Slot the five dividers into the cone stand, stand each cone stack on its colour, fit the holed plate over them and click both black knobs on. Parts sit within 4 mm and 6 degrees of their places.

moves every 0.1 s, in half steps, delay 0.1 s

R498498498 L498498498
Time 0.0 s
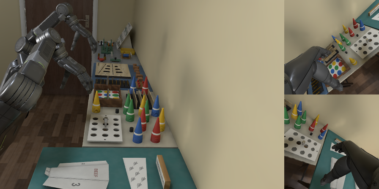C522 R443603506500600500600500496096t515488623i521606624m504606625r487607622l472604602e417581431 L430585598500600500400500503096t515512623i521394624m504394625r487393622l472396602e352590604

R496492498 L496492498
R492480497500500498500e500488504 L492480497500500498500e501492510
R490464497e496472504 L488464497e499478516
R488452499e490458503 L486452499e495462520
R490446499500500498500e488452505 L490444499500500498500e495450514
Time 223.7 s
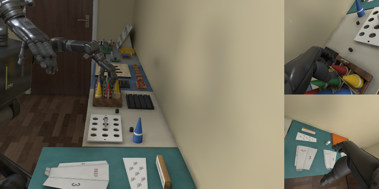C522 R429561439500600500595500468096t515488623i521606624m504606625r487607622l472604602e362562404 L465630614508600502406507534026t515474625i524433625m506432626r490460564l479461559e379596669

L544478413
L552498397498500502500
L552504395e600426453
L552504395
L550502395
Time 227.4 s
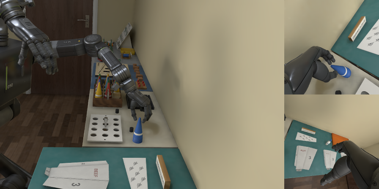C522 R429561439500600500595500468096t515488623i521606624m504606625r487607622l472604602e362562404 L513642519505600499406505534026t515474625i524433625m506432626r490460566l479461560e445577593

L498510502
hold
Lt500497500i500502500m500504499
Lt500494500i500504500m500506499
Li500504500
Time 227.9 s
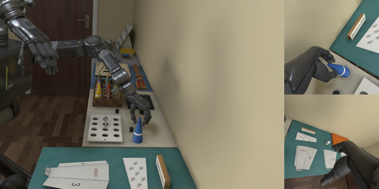C522 R429561439500600500595500468096t515488623i521606624m504606625r487607622l472604602e362562404 L512644519505600499406505534023t515472625i524434625m506434625r490460566l479461560e446578593

Lt500495500i500504500m500505500
Lt500495500i500504500m500504500
Lt500500499i500504500m500502500
Li500504500m500499500
Li500505500
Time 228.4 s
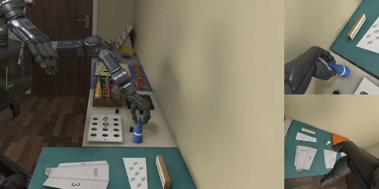C522 R429561439500600500595500468096t515488623i521606624m504606625r487607622l472604602e362562404 L513644519505600499406505534014t515469624i524440625m506439625r490460566l479461560e446578593

Lt501494499i499500500m500502499
Lt501489498i499501499m500505498r500500498l500500498
Lt501492499i499500499m500504499r500500497
Li500503499l501500497
Lt500493498m500504498r500500497
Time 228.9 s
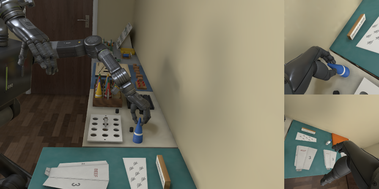C522 R429561439500600500595500468096t515488623i521606624m504606625r487607622l472604602e362562404 L513644519505600499406505534012t515467624i524439625m506439625r490460563l479461557e446578593

Lt500492498i499504499m500505498r500500497l501499498
Ll500500498
Lr500500497l500500498
L498488504l500500498
L498468506
L492450522r500499498l500499498
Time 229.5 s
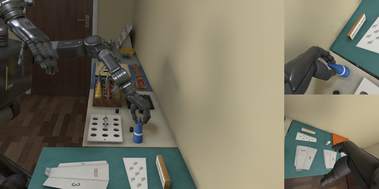C522 R429561439500600500595500468096t515488623i521606624m504606625r487607622l472604602e362562404 L512643519505600499406505534012t515467624i523440625m507439625r490460559l479460554e445577594

L483444547
L474456576
L467472598r499499499l500499499e475474594
L464484608t501491498i500504499e469480602
L462488612t501490497i500505498m499506498r499499499l500499499e460490605
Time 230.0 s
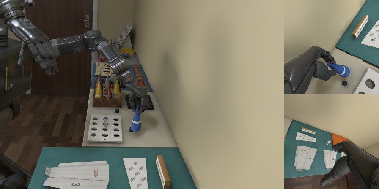C522 R429561439500600500595500468096t515488623i521606624m504606625r487607622l472604602e362562404 L507633534505600498406506534012t515467624i523440625m507439625r490458557l478459552e440570613

L462488610t501489497r500499499e454498605
L460490609i499505498e451500597
L462488610r500499499e443500594
L462488610m500506497
L462490612t500491497i499503499
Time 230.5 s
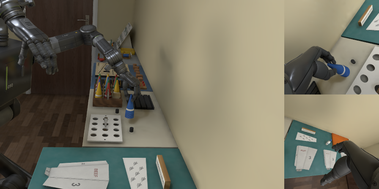C522 R429561439500600500595500468096t515488623i521606624m504606625r487607622l472604602e362562404 L498631561505600498406506534011t515466624i524441625m506439625r490457556l478458551e427570638

L462488610t500492498m500505498
L462488610t500493498
L462488610e421530572
L462488612e417534566
L460488609e413536560
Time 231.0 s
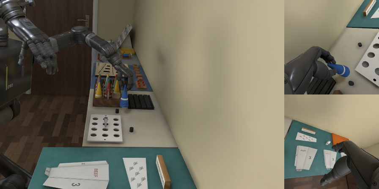C522 R429561439500600500595500468096t515488623i521606624m504606625r487607622l472604602e362562404 L489628588505600498406505534012t515467624i524440625m506439625r490457556l478458551e407578657

L462490608
L462490604
L467490592
L475490570
L485494545
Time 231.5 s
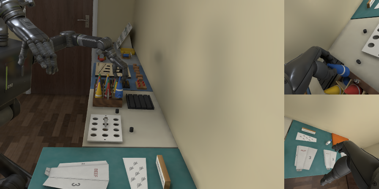C522 R429561439500600500595500468096t515488623i521606624m504606625r487607622l472604602e362562404 L480626613505600498406506534012t515467624i524440625m506439625r490457556l478458551e389588667

hold
hold
L500498498
hold
hold
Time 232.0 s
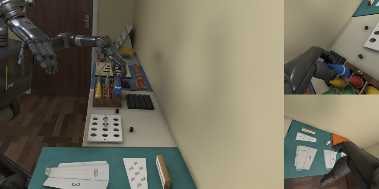C522 R429561439500600500595500468096t515488623i521606624m504606625r487607622l472604602e362562404 L479626617505600498406505534012t515467624i524440625m506439625r490457556l478458551e388589667

hold
L500498498
L500498496
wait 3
L498498500
L496498500
L496502500
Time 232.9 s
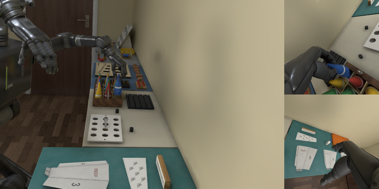C522 R429561439500600500595500468096t515488623i521606624m504606625r487607622l472604602e362562404 L479626617505600498406505534012t515467624i524440625m506439625r490457556l478458551e388589667

L498506500
L498510500
L498510500
L498510498
L500508498
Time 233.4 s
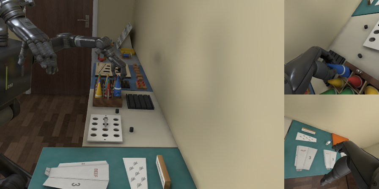C522 R429561439500600500595500468096t515488623i521606624m504606625r487607622l472604602e362562404 L478628617505600498406505534012t515467624i524440625m506439625r490457556l478458551e387590668

L500504500
hold
hold
hold
L492502501502500498500
L486504503504500498500
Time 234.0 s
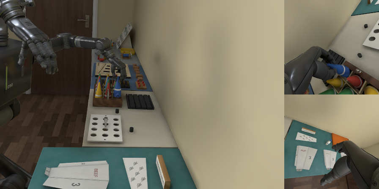C522 R429561439500600500595500468096t515488623i521606624m504606625r487607622l472604602e362562404 L478629617505600498406505534012t515467624i524440625m506439625r490457556l478458551e387590668

L488510503
L494514500
L498528500
L500536498
L502536498
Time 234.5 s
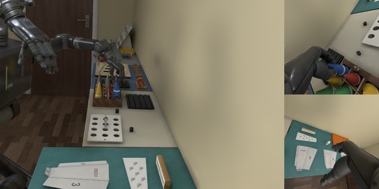C522 R429561439500600500595500468096t515488623i521606624m504606625r487607622l472604602e362562404 L476634618505600500406505534012t515467624i523440625m506439625r490457556l478458551e385592668

L504532496
L504520494
L502512496t499495499i500502500m500504498
L502504498t500498500i500501500m500501500
Lt500501500i500499500m500499500
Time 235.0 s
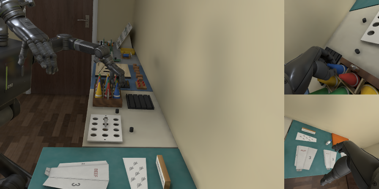C522 R429561439500600500595500468096t515488623i521606624m504606625r487607622l472604602e362562404 L477640617505600500406505534012t514467625i524440625m506439625r490457556l478458551e386592668

Li500498500m500498500
Lt500502500i500498500m500498500
Lt500503500i500497500m500498500
Lt500506500i500495500m500495500r500501501l500501501
L498498498r500501502l500500503
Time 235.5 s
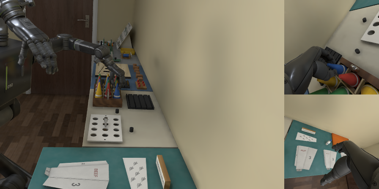C522 R429561439500600500595500468096t515488623i521606624m504606625r487607622l472604602e362562404 L478640617505600500406505534020t514471625i524436625m506436626r490457556l478458551e386592668

Lt501503500i500497500r500502506l500501504
Lr500501504l501503504
L500494500i500499500r500502504l501502505
L500476498r500502503
L498456494i500499500r500501503
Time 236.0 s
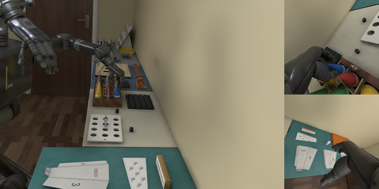C522 R429561439500600500595500468096t515488623i521606624m504606625r487607622l472604602e362562404 L477639617505600500406505534026t515474625i524433625m506432626r490460562l478461558e386592668

L496450472l500500502
L494458445500496500500r500500502
L494484417500494500500r500499502e543468481
L493508397500494500500e556458474
L492522387500494500500
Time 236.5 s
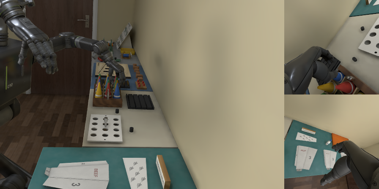C522 R429561439500600500595500468096t515488623i521606624m504606625r487607622l472604602e362562404 L477632605506600500405505532026t515474625i524432625m506432626r490460565l478461560e391588666

L490526385500492500500
L490524385498492500500
L490526387498492500500
L490526387498492500500e589468430
L490526387498492500500e590472418
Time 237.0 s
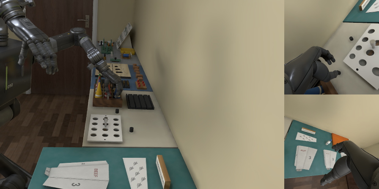C522 R429561439500600500595500468096t515488623i521606624m504606625r487607622l472604602e362562404 L475639574506600500403505525026t515474625i524432625m506432626r490460566l478461560e415577651

L490524387498492500500e587476410
L490524387498494500500e583488402
L490524391498494500500e574496397
L489522397498494500500e563502398
L492516417498494500500
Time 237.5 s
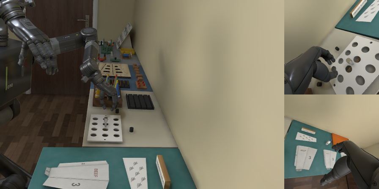C522 R429561439500600500595500468096t515488623i521606624m504606625r487607622l472604602e362562404 L473645549505600500402505520026t515474625i524432625m506432626r490460566l478461560e432574632

L492512439498496500500
L496506470
hold
hold
hold
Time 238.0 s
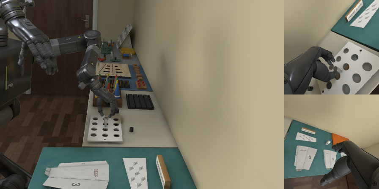C522 R429561439500600500595500468096t515488623i521606624m504606625r487607622l472604602e362562404 L472648538505600499402505518026t515474625i524432625m506432626r490460566l478461560e439575619

hold
hold
hold
L498498504
hold
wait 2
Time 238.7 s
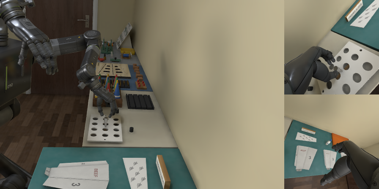C522 R429561439500600500595500468096t515488623i521606624m504606625r487607622l472604602e362562404 L472648539505600499402505518026t515474625i524432625m506432626r490460566l478461560e439575619

L498510504
L498522506
L498528506
L498524504
L498514502
hold
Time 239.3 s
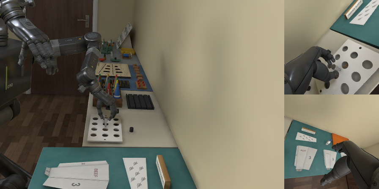C522 R429561439500600500595500468096t515488623i521606624m504606625r487607622l472604602e362562404 L472653539505600499402505518026t515474625i524432625m506432626r490460566l478461560e440579619

L498500500
Lt500496500i500502500m501503500
Lt500494500i500504500m501506500
Lt500494500i500504500
Lt500494500i500505500m500506500
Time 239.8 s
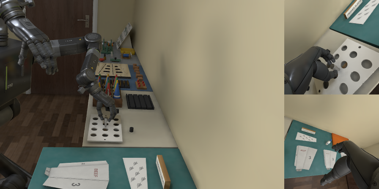C522 R429561439500600500595500468096t515488623i521606624m504606625r487607622l472604602e362562404 L472653539505600499402505518019t515470625i524435625m507436626r490460566l478461560e440579619

Lt500499499i500505500m500506499
Li500505500m500506499
Li500505500m500501499
Li500505500
Lt500499500
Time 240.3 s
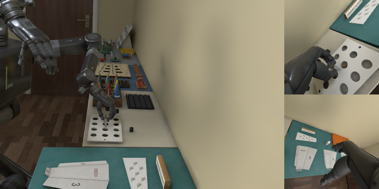C522 R429561439500600500595500468096t515488623i521606624m504606625r487607622l472604602e362562404 L472653539505600499402505518013t515470624i524441625m507441626r490460566l478461560e440579619

Lt500494499i499502499m499504499l501500499
Lt501489497i498504498m499506498r500500497l501500497
Lt501492498i499502498m500504499
Lt501492498i499504499m500504499r500500497
Lt501491497i499505498r500500497l501500497
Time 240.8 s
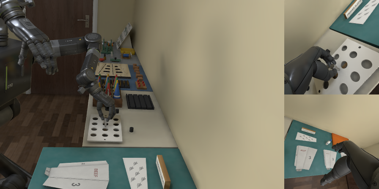C522 R429561439500600500595500468096t515488623i521606624m504606625r487607622l472604602e362562404 L472654539505600499402505518011t515468624i524442625m506442625r490460563l479461557e440579619

Lt501490497m500505498
Lt501489497i499506498m500506498r500500497
Lr500500497l500500498
Lt501488497l500500498
L498484502r500499497l500499498e498486500
L498460502i499506498m499506497e494474502
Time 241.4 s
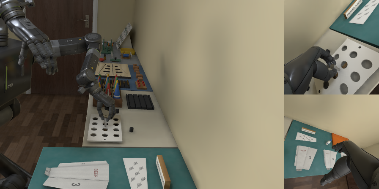C522 R429561439500600500595500468096t515488623i521606624m504606625r487607622l472604602e362562404 L472653539505600499402505518010t515468624i524443625m507442625r490460559l479461553e440578619

Re498498500 L500430506t501487496i499507498m499507497l500499499e487458513
Re498496500 L499400516t501485495m499508496r499499499l500499499e474446524
L494390534i498508497e463446543
L490394553r500499499l500499499e453458563
L491412576r500498499e444474576
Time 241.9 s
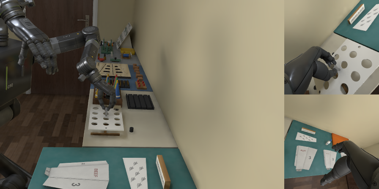C522 R429561439500600500595500468096t515488623i521606624m504606625r487607622l472604602e362562404 L471636542506600499402506518010t515468624i524443626m506443625r490459557l479459552e435569624

L491430596500498500500e433488589
L488450609e425508599
L488464615e419524598
L488470617e413536594
L487476619e410544584
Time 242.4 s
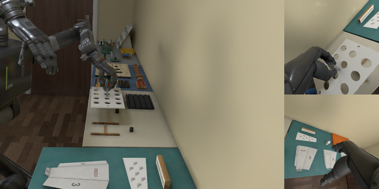C522 R429561439500600500595500468096t515488623i521606624m504606625r487607622l472604602e362562404 L469620568506600499402506517010t515468624i523443625m506443625r490457556l478458551e414570650

L487476619
L488474617
L488474615
L488474617502498500500
L488474617
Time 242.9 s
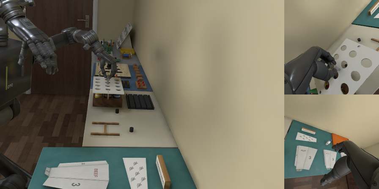C522 R429561439500600500595500468096t515488623i521606624m504606625r487607622l472604602e362562404 L466615597506600498402506517010t515468624i523443625m506443625r490457556l478458551e391585666

L488474617
L488474615
L488476613
L489492603
L492518584e462544501
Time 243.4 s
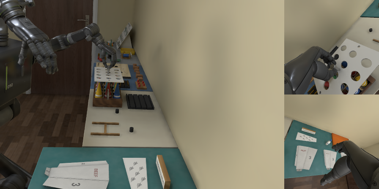C522 R429561439500600500595500468096t515488623i521606624m504606625r487607622l472604602e362562404 L463609626506600499401506516010t515468624i523443625m506443625r490457556l478458551e376597670

L494538556500498500500
L498542528
L499534510
L500516500
hold
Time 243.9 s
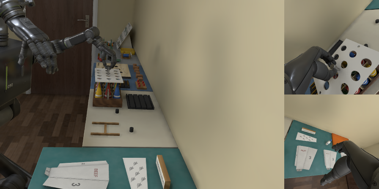C522 R429561439500600500595500468096t515488623i521606624m504606625r487607622l472604602e362562404 L462618636506600499401506516010t515468624i523443625m506443625r490457556l478458551e370603670

hold
hold
hold
hold
L500496496
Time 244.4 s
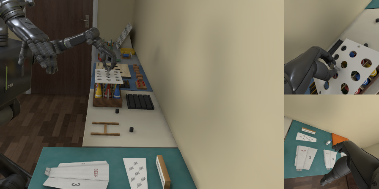C522 R429561439500600500595500468096t515488623i521606624m504606625r487607622l472604602e362562404 L462618636506600499401506516010t515468624i523443625m506443625r490457556l478458551e370603670

hold
hold
hold
L500512496502504500500t500485495
L500526494504508500500
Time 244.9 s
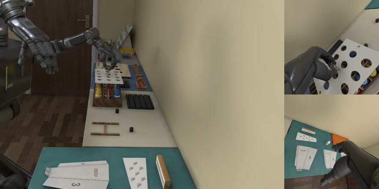C522 R429561439500600500595500468096t515488623i521606624m504606625r487607622l472604602e362562404 L462619636506600499402506516010t515468624i523443625m506443625r490457556l478458551e370603670

L500536494504508500500
L500534496
L500526498
L500516500
L500512500
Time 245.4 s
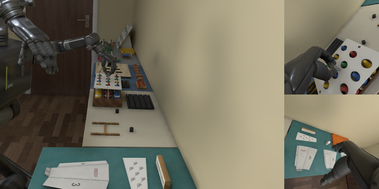C522 R429561439500600500595500468096t515488623i521606624m504606625r487607622l472604602e362562404 L462627635505600501402505520010t514468624i523443625m506443625r490457556l478458551e368604670

L500510498
L498508498
hold
L500508500
hold
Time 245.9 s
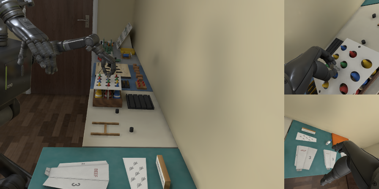C522 R428561439500600500595500468096t515488623i521606624m504606625r487607622l472604602e362562404 L462627635506600501402506520009t514468624i523443625m506443625r490457556l478458551e368605670

hold
L500508502500496502500
L500508504500492502500
hold
hold
